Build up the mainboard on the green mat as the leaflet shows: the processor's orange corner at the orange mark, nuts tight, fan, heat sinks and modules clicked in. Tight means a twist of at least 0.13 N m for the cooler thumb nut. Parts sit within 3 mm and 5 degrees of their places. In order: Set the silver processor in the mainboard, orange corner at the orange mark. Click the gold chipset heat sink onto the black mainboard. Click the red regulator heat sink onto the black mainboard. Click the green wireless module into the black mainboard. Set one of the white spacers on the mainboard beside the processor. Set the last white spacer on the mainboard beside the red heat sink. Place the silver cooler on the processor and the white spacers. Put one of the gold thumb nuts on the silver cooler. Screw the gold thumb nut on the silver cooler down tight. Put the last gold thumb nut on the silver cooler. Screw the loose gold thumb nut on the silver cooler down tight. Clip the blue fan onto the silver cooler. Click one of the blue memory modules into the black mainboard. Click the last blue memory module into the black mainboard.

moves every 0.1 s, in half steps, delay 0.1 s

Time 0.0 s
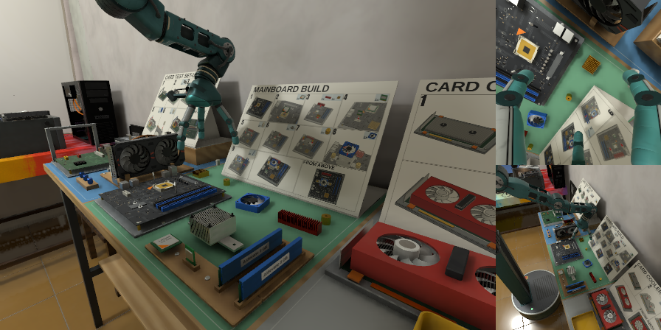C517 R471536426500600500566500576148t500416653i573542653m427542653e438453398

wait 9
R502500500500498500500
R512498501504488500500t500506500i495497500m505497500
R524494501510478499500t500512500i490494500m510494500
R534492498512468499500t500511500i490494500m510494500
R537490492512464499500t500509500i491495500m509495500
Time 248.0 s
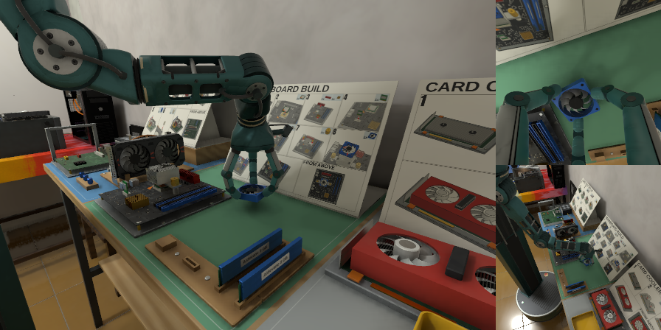C517 R502555383501600500498500400058t500461652i526515650m464521652e438490344

R422448525500510502500
R415452528498512502500
R413456528498512502500
R411464530500512502500
R407472531500512502500
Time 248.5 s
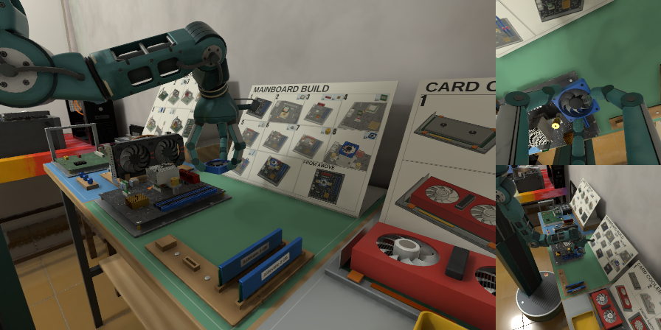C517 R482541389501600500488500401057t500461652i526515650m464521652e422495342

R405482531500512502500
R405490531500512500500i477488490m534479484
R407500531500512500500i477488490m534479484
R415508528502510502500i477488490m534478484
R436516519502506502500i477488490m534478484
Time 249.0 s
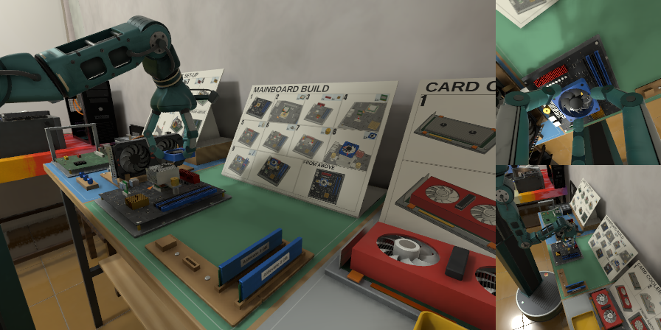C517 R457537397501600500477500403057t500461652i526515650m464521652e408497335

R461522513i477488489m534478484
R483518506i477488489m534478484
Ri477488489m534478484
Ri477488490m534478484
Ri477488490m534478484
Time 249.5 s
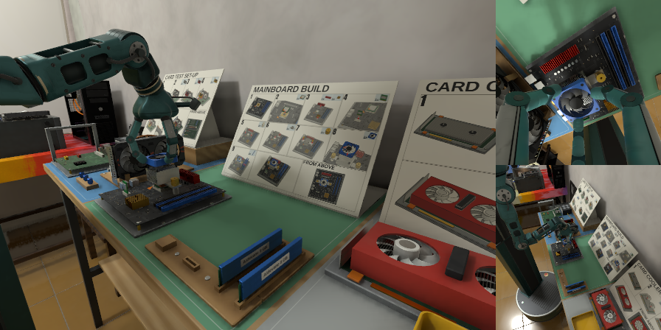C517 R447541400500600500475500403057t500461652i526515650m464521652e405497331

Ri477488490m534478484
R502502498i477489489m534478483
R502504498502502502500i477489489m534478483
R502508498i477489489m534478483
R500508500i477489489m534477484
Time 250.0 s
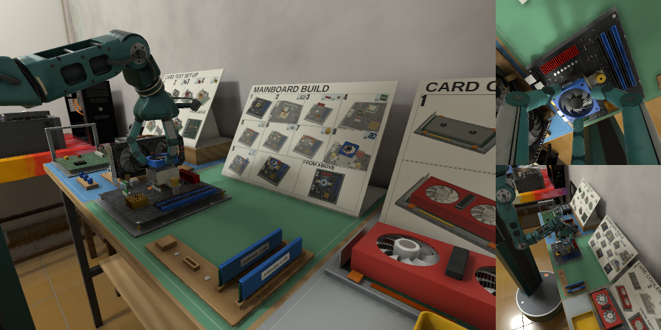C517 R448541400499600502474501403057t500461652i526515650m464521652e405497331

R500508500i477489489m534477484
R500508500i477489490m533477484
R500508500i477489490m533477484
R500508500i477489490m534477484
Ri477489490m534477484
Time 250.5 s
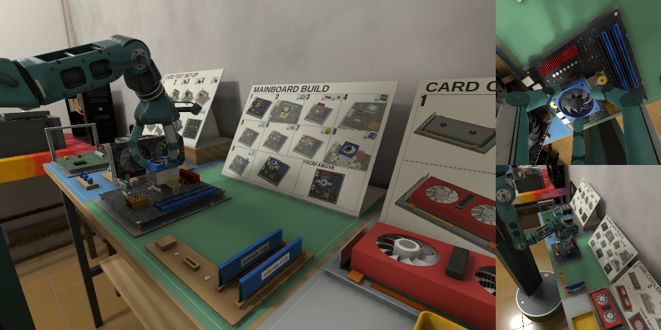C517 R448543400499600501474501403057t500461652i526515650m464521652e404497330

Ri477489490m534477484
Ri477489490m534477483
Ri478489490m534477483
R500504500t500531487i473487486m538475479
R500506500t500534486i471485484m541473476
R500510500i470485484m541473476
R500516500t500534485i470485484m541472475
R500520500i471485484m541472475
R500526500i471485485m540473477
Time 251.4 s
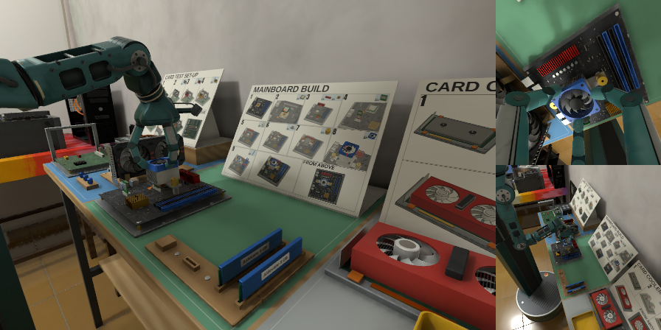C517 R448544400499600502474502403057t500461652i526515650m464521652e404497330

R500530500t500534486i469482482m542476478
hold
R500526500
R498516500
R498506500
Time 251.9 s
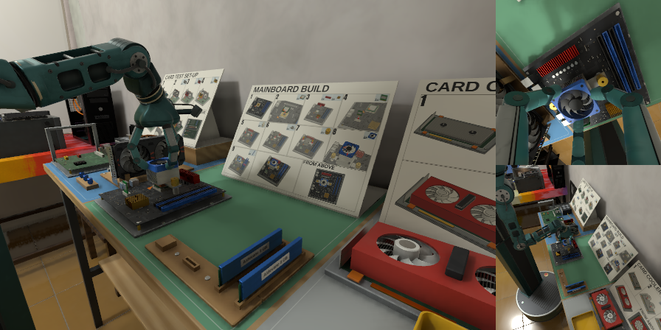C517 R448545400499600503474503403056t500462651i525515649m464521651e404497330

R498502500
R498498500
R498498500
hold
hold
Rt500518495i484491493m523487493
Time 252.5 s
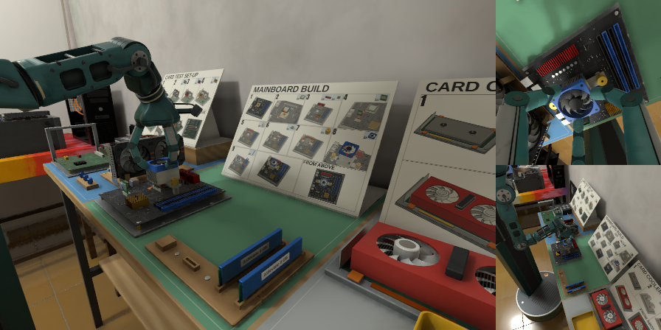C517 R448544400499600501474501403057t500461652i526515649m464521652e404497330

Rt500501500i499500500m501500500
Rt500499500i501500500m499500500
Rt500499500i501500500m499501500
Rt500499500i501501500m499500500
Rt500498500i501501500m499501500
Rt500497500i503502500m497502500
Rt500497500
Ri501501500m499501500
Rt500499500i507504501m501500500
R502488500i507504501
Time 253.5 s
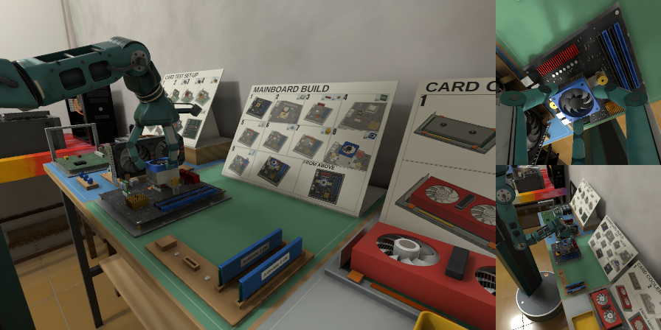C517 R447544400499600501474501403068t500455652i530518650m459523652e404497330

R502464500i507504502
R502460500i504503501
R500478500
hold
R500500500
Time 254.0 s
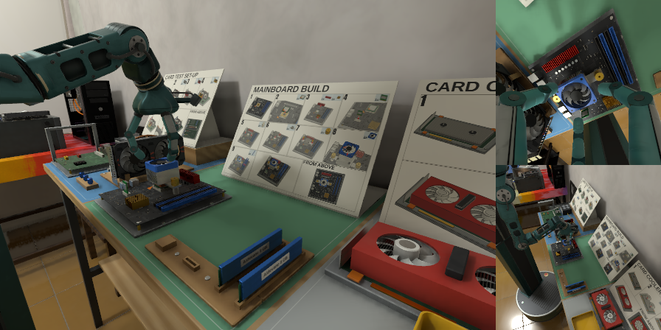C517 R448538400499600502474501403074t500455652i538522652m460523652e405497331

hold
R507498491t500505501i496497501m505497501
R521496473t500511501i491495501m509495501
R537492453t500512500i490494500m510494500
R551490434t500513500i489494500m511494500
R560488423t500513500i489494500m511494500
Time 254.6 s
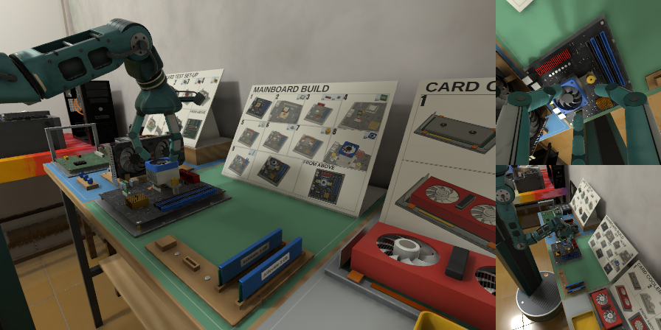C517 R452537395499600502474501403057t500464653i532518653m467519653e404497331

R565488418498498498500t500511500i490494500m511494500
R567488418t500506500i495497500m505497500
R567490416t500503500i496498500m505497500
R567494416t500507498i492496497m508496497
R567500416t500501500i498499500m502499500
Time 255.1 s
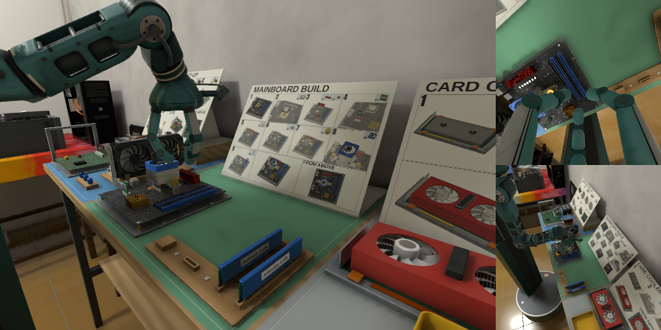C517 R466534376500600502475501403031t500477653i521512653m479512653e405497334

R565506416m501500500
R565512418
R565520418
R565526418498500498500
R563528420
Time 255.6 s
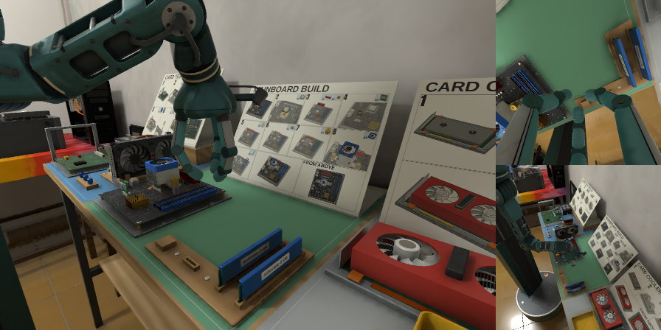C517 R484536354500600502475501403025t500479653i518510652m482510652e418496334

R563530420
R561530420
R560530423498500498500
R553526434
R540520449
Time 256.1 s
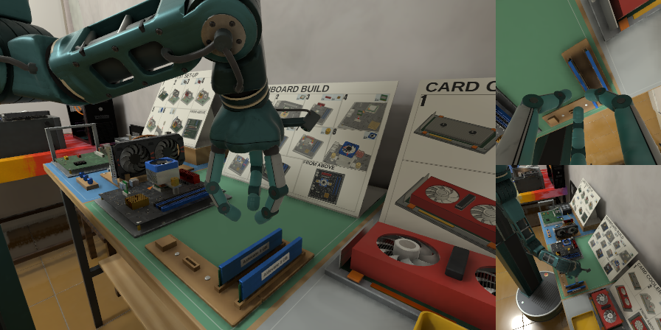C517 R502544330500600501475501403025t500479653i518511653m482510652e433493328

R524512467
hold
R502500498
hold
R500500500498500500500
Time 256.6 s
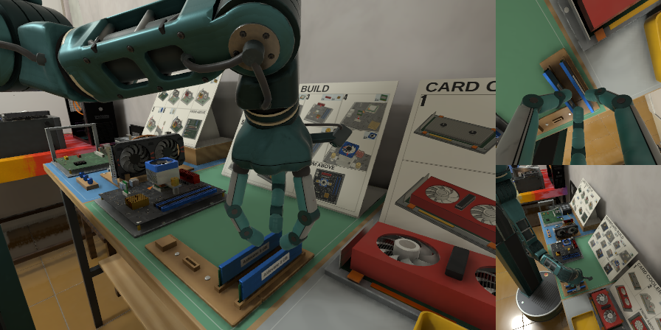C517 R508547323501600501475501403025t500479653i518511653m482510652e440490324

R500500500
hold
R500510500
R500528500
R500540500500502500500
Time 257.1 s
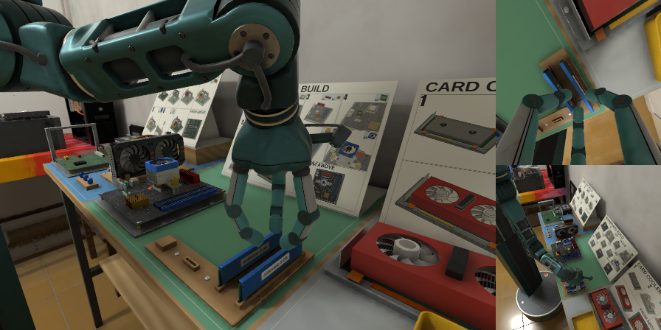C517 R508548323501600500475500403025t500479653i518511653m482510652e440490325

R500540500
R500530500
R500514500
hold
hold
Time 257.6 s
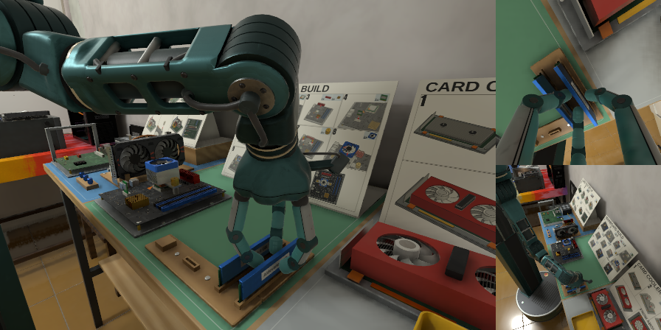C517 R508556323500600500474500403025t500479653i518511653m482510652e440490325

Rt500505500i496497500m504498500
hold
Rt500505500i495497500m504498500
Rt500505500i495497500m504498500
Rt500505500i495497500m504498500
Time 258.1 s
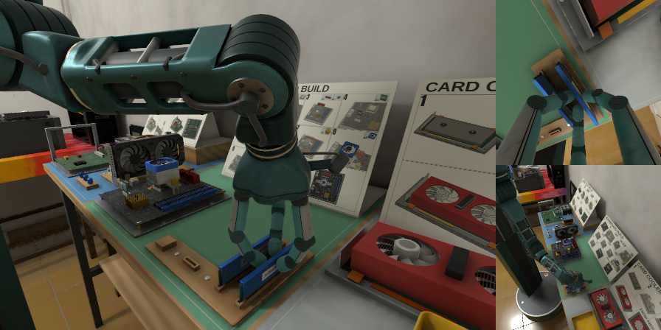C517 R508556323501600500474500403016t500484653i514508653m485508652e440490325

Rt500505500i495497500m504498500
Rt500506500i499500500m504497500
Rt500506499m502499500
Rt500507499m500500499
Rt500503498i494496497m503498498
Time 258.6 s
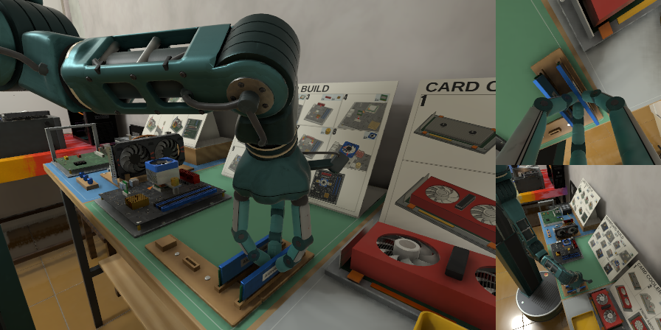C517 R508556323501600500474500403008t500490653i513508654m490506653e440490325

Rt500505497i489494495m507496497
Rt500508495i485491492m511494495
Ri485491492m510494495
hold
hold
R500476500t500514492i478487486m516491489
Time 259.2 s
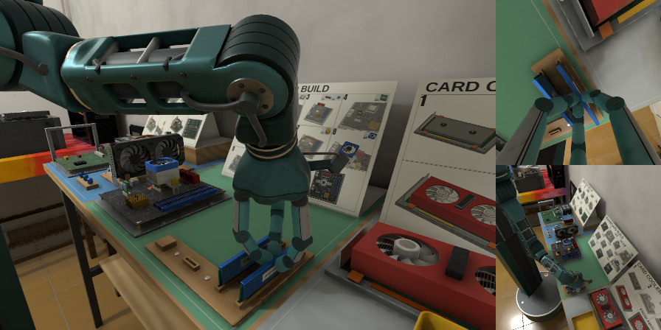C517 R508556323500600500474500403003t500492652i512507654m493504651e440490325

R498452504t500522485i468482475m525486479
R486440520t500524483i466480472m527484476
R472438537
R455448560
R444462577498500498500t500522485
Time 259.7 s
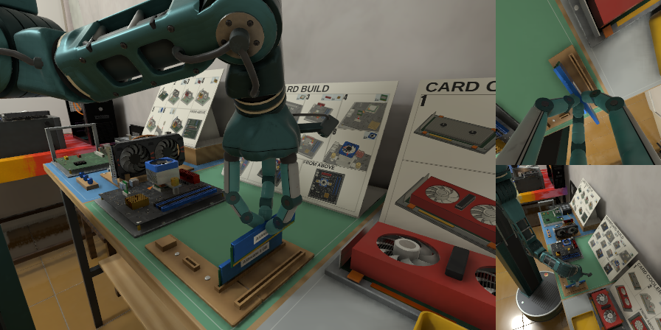C517 R504543328501600500474500403001t500494651i512507653m494503650e436492327

R436478588
R434486590
R434494590
R436500590500500500500
R436502590
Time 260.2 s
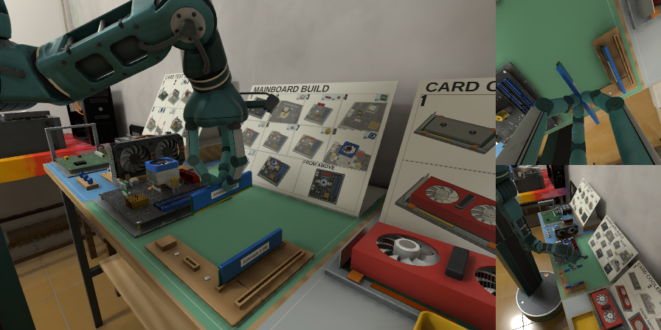C517 R487539351502600498474499403001t500494651i512507653m494503650e419496334

R436502590
R434504590500498498500
R436510588
R439522584
R444534575
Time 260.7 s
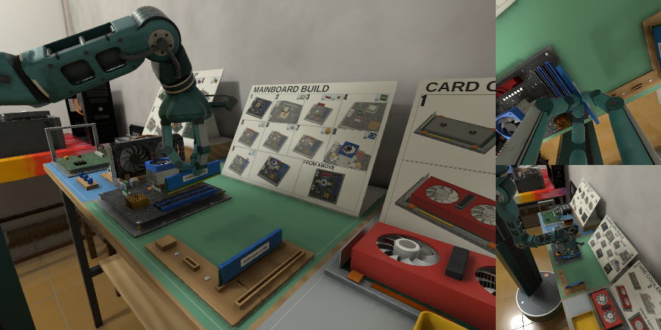C517 R470540375503600497475498403001t500494651i512507653m494503650e406497334

R460542553
R479542531
R493528511
hold
R500500500
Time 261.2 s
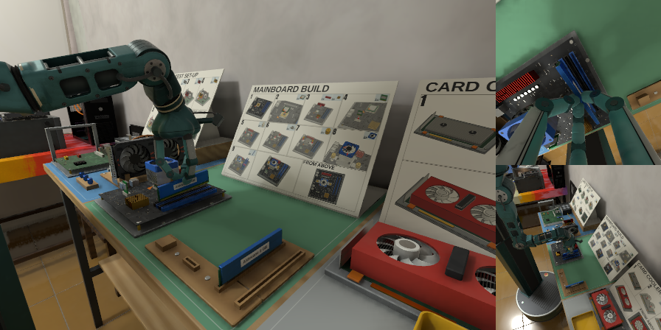C517 R463549385503600497475498403001t500494651i512507653m494503650e403497331

hold
hold
R500502500498502502500
R500502498498502504500
R500504500
R500506500500500502500
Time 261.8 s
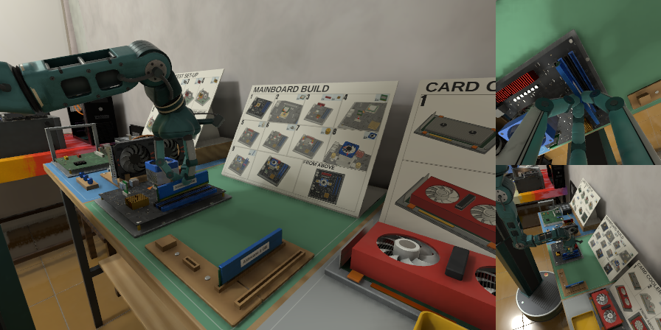C517 R463549385501600497474497403001t500494651i512507653m494503650e404497332

R500508500
R500508500
R500508500
R500506500
R500504500
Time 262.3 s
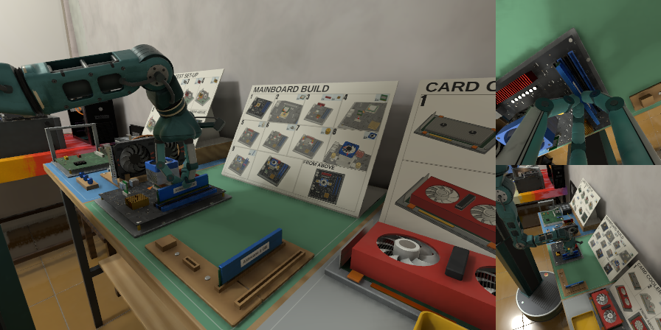C517 R463551385501600497474497403001t500494651i512507653m494503650e404497332

hold
hold
hold
R498504500t500527480i461478465m531482470
R498508500t500528479i460477463m532481468
R500512500
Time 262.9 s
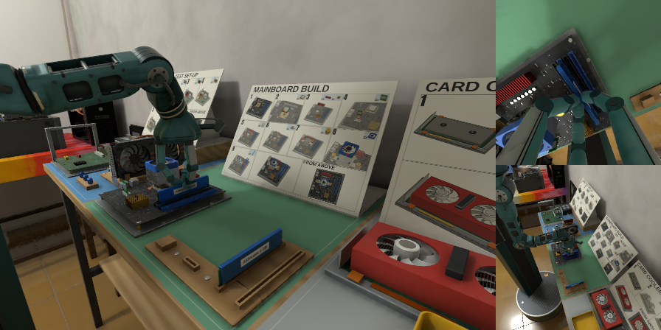C517 R463552385501600497474497403001t500494651i512507653m494503650e404497332

R500518500
R500522498i460477463
R500526498
R500526498
R500524498
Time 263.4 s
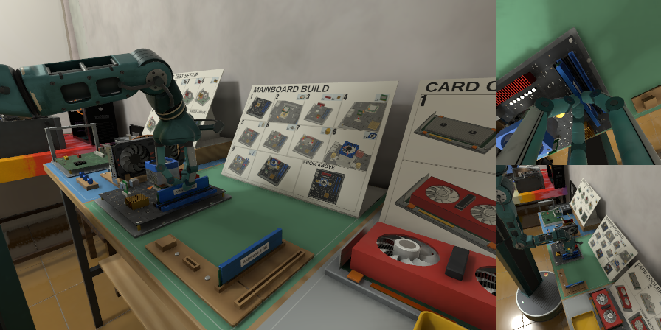C517 R463553385502600497474498404000t500495650i512507652m494503650e404497332

R500514498
R500504498
R500500498
R500496498
R500494498
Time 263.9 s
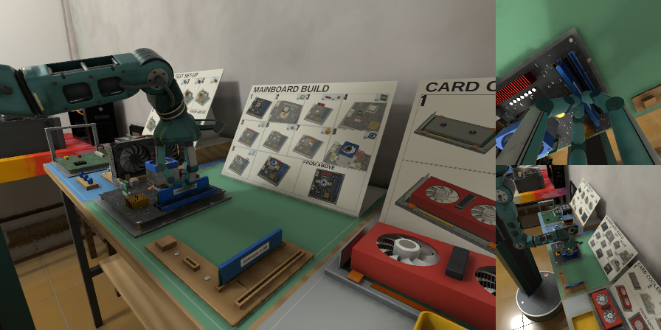C517 R463552385501600497474497403000t500495650i512507652m494503650e404497332

hold
R500496498
hold
R500500498
hold
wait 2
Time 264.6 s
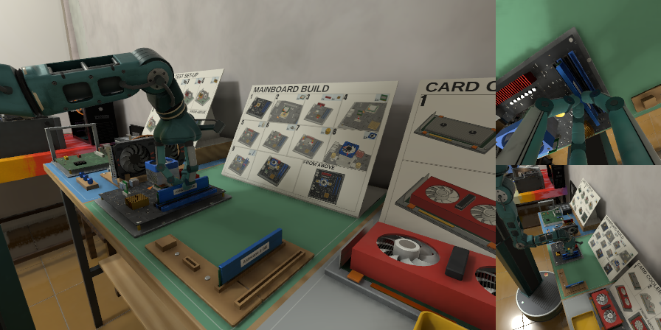C517 R463552385501600497474497403000t500495651i512507653m494503650e404497332

R500500500
hold
Rt500527479
Rt500526479m531482469
Rm531482468
Rt500522483i464479469m527485474
Rt500507492i479488485m512493489
Rt500491500i497498497m494504500
Rt500486502i503502500m488507503
Rt500485503m487507504
Rt500490503i503502500m490506504
